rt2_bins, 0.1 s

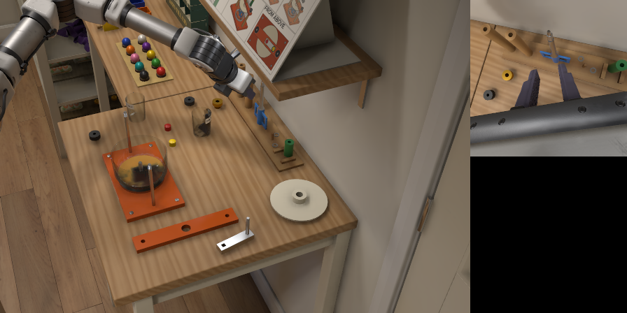R 873 78 138, 55 27 -79, 44 -90 0, 30. Base. Camera 347 -1037 1028, 30 68 -67, 92 -40 2

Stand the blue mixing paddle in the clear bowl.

0 134 129 128 128 126 125 185 128 128 128
